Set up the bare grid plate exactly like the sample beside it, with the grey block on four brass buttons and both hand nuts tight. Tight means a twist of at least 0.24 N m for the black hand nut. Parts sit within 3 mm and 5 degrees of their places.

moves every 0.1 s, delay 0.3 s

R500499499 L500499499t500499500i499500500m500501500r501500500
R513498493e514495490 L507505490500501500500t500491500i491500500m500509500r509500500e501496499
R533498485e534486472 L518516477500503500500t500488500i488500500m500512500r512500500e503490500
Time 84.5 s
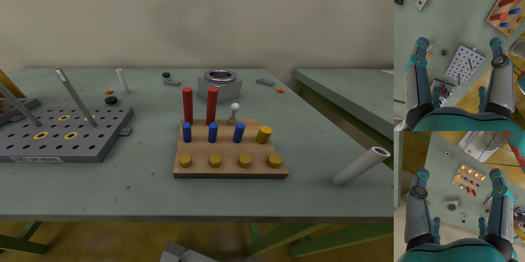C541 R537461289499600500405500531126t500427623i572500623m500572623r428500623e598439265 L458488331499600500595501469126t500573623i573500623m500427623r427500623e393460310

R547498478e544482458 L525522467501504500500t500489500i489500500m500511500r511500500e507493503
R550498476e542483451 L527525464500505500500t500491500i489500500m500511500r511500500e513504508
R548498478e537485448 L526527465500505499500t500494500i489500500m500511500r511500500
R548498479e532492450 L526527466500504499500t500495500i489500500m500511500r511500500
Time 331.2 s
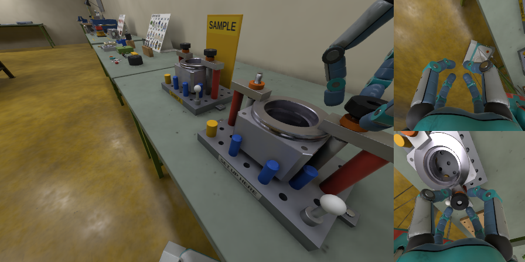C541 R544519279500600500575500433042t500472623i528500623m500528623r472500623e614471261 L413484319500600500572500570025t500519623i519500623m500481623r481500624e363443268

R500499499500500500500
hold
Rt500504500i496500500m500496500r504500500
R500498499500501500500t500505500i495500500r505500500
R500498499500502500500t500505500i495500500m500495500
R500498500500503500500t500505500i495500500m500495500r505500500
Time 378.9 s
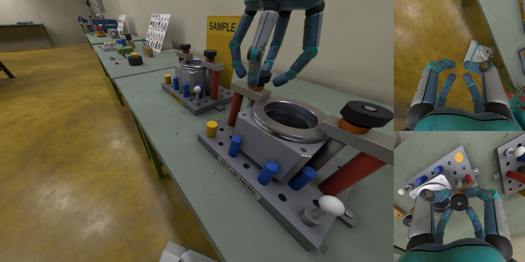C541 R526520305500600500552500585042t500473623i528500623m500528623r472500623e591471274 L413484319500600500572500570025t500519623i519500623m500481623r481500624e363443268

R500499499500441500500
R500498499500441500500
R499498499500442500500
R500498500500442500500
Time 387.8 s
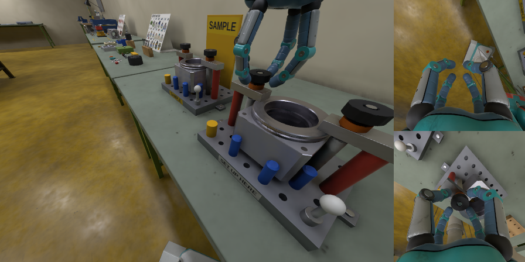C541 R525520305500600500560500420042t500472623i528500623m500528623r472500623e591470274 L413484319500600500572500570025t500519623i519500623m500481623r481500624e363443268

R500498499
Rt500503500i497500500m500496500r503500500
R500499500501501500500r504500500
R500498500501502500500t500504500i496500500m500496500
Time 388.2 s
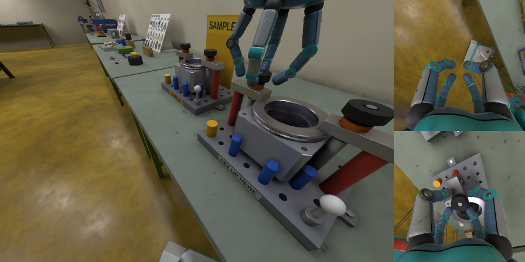C541 R525520305500600500582500442042t500472623i528500623m500528623r472500623e591470274 L413484319500600500572500570025t500519623i519500623m500481623r481500624e363443268

R500498499500503500500t500504500i496500500m500496500r504500500
R500498499500508500500m500496500r504500500
R500498499500527500500t500504500i496500500m500496500r504500500
R500498499500547500500m500501500r504500500e500497500
R499499500500557500500t500499501i499500501m500501500r499500500
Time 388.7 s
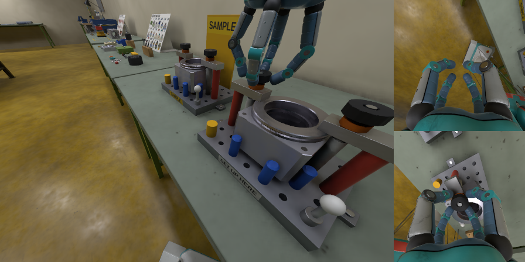C541 R525520305500600500580500440034t500476623i524500623m500524623r476500623e591470274 L413484319500600500572500570025t500519623i519500623m500481623r481500624e363443268

R499499500500559500500t500507497i489500496m500487495r512500495
R500499499500559500500t500515492i478500488m500474487r523500487
R500498499500558500500t500519490i472500483m500470483r528500484
R499497499500558500500t500513493i479500488m500478488r521500489e500497500
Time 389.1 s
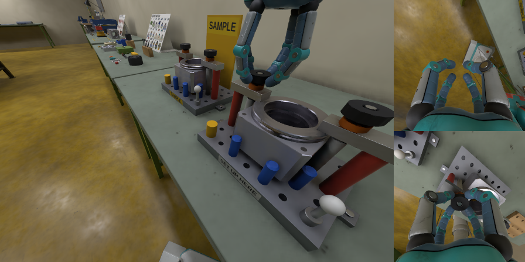C541 R525520305500600500531500405032t500478623i523500623m500524623r478500623e591470274 L413484319500600500572500570025t500519623i519500623m500481623r481500624e363443268

R499497499500559500500i480500490m500478489r520500490
R499497499500559500500t500514493i478500488m500477488r521500489
R499497499500559500500t500515492i477500487m500476486r523500487
R499497499500559500500t500517491i474500485m500473484r526500485
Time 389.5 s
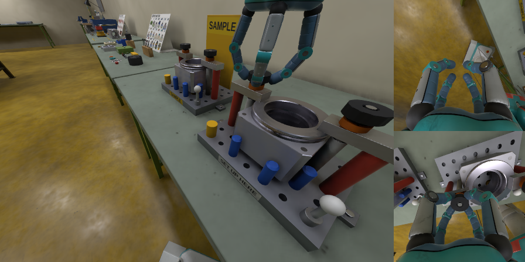C541 R526520305500600500446500416027t500480622i521500622m500521622r481500622e591470274 L413484319500600500572500570025t500519623i519500623m500481623r481500624e363443268

R499497499500558500500t500519490i471500483m500470482r528500483e500498500
R498497499500558500500t500519489m500471482
R498497500500559500500
R498497500501559500500i472500483
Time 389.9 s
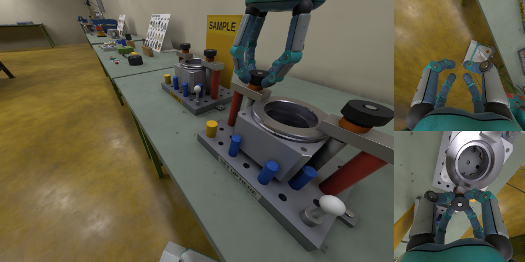C541 R526520305500600500401500490027t500480622i521500622m500521622r480500622e591471274 L413484319500600500572500570025t500519623i519500623m500481623r481500624e363443268

R498497500501559500500e500498500
R498497500500559501500
R498497500500559501500
R498497500500559500500
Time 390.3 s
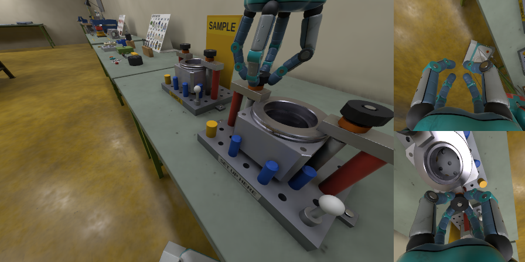C541 R526520305501600500429501571026t500480622i521500622m500520622r480500622e591471274 L413484319500600500572500570025t500519623i519500623m500481623r481500624e363443268

R498497501501559500500
R499497501501559500500e500498500
R499497501500559500500
R499497501500560500500
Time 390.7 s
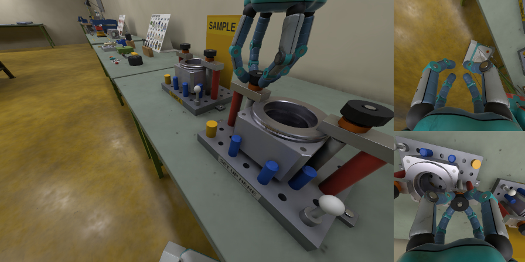C541 R526520305500600499510501600026t500481622i520500622m500521622r480500622e591471274 L413484319500600500572500570025t500519623i519500623m500481623r481500624e363443268

R499497501501561500500e501498500
R499497500501561500500
R499497500500557500500
R499497500500537500500i473499483r529499481
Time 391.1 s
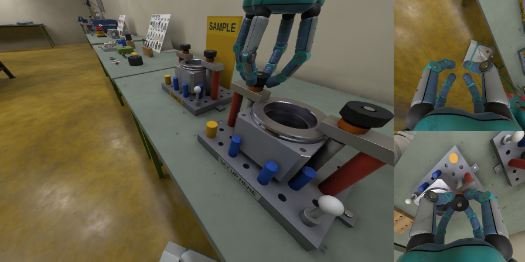C541 R526521305500600499583500556026t500480622i520500622m500521622r480500622e591471274 L413485319500600500572500570025t500519623i519500623m500481623r481500624e363443268

Rt500517490i473499483m500469480r529499481
hold
hold
hold
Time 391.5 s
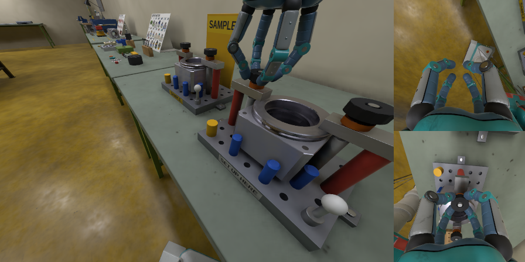C541 R525520305500600499599500486026t500481621i520500622m500521623r480500622e591470274 L413483319500600500572500570025t500519623i519500623m500481623r481500624e363443268

R500497500t500513493i479499489m500476487r523499487
R500496500t500505498i492500497m500491497r508500497
Rt500499500i501500500m500501500r499500500
R500495500t500498500i502500500m500502500r498500500
R500494500t500497500i503500500m500503500r498500500
R500491499t500497500i504500500m500504500r497500500
R501474498500501500500t500492501i508500501m500507500r492500500
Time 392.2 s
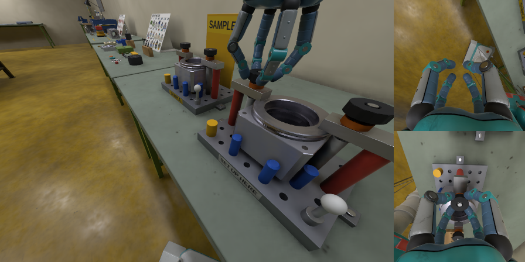C541 R525519305500600500599500485029t500480622i521500622m500522623r479500623e591470274 L413484319500600500572500570025t500519623i519500623m500481623r481500624e363443268

R504458497500500500500
R509460492500493500500t500494501i506500500
R515471487500487500500e517478491
R521479485500484500500t500498500i502500500r499500500e521476488
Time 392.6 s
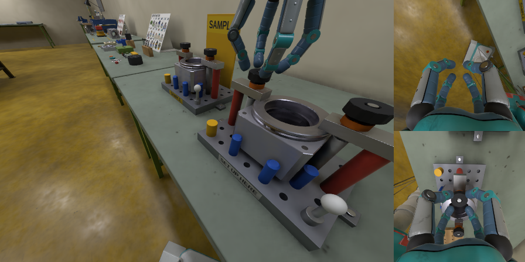C541 R526514305500600500599500483037t500476622i525500623m500526623r475500623e591467274 L413484319500600500572500570025t500519623i519500623m500481623r481500624e363443268

R523482483500482500500e524483486
R523484482500481500500t500499500
R523484482500482499500
R523484482499482499500e521485483
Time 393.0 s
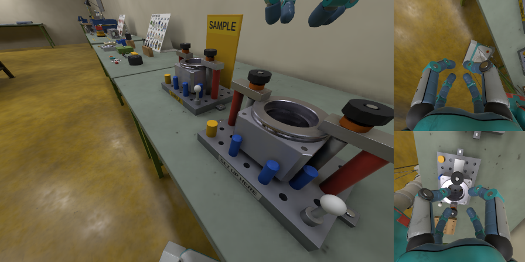C541 R531501301500600500600500496047t500470623i530500623m500531623r469500623e597457271 L413484319500600500572500570025t500519623i519500623m500481623r481500624e363443268

R524484482499482500500e522483480
R523484482500482500500
R521485484500483500500
R513490490499490500500
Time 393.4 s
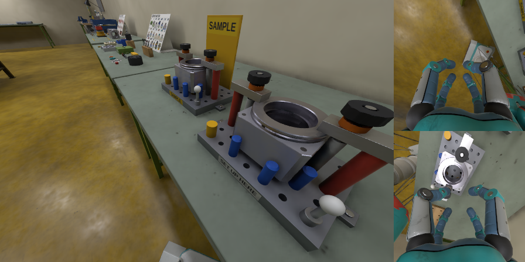C541 R542495293500600500596500528048t500469623i531500623m500531623r469500623e607453264 L413484319500600500572500570025t500519623i519500623m500481623r481500624e363443268

R504496496
R500498499
hold
hold
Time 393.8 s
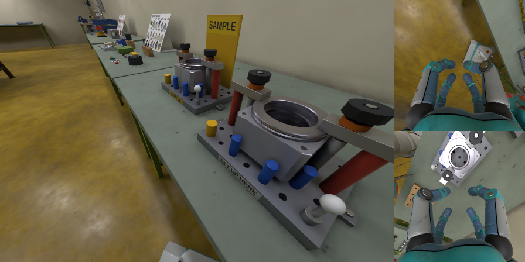C541 R551489286500600500587500549048t500469623i531500623m500531623r469500623e615450257 L413484319500600500572500570025t500519623i519500623m500481623r481500624e363443268

hold
hold
hold
hold
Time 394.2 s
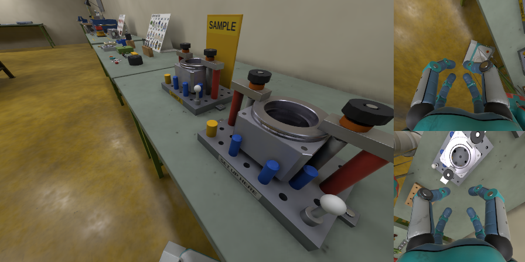C541 R551489286500600499587501549048t500469623i531500623m500531623r469500623e615450257 L413484319500600500572500570025t500519623i519500623m500481623r481500624e363443268

hold
hold
hold
hold
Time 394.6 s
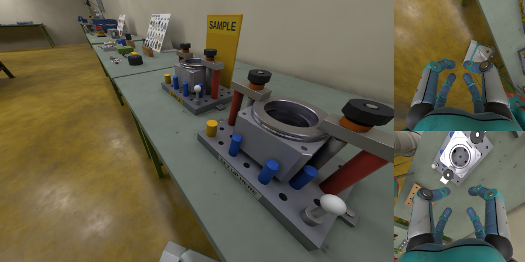C541 R551489286500600499587500549048t500469623i531500623m500531623r469500623e615450257 L413484319500600500572500570025t500519623i519500623m500481623r481500624e363443268

done
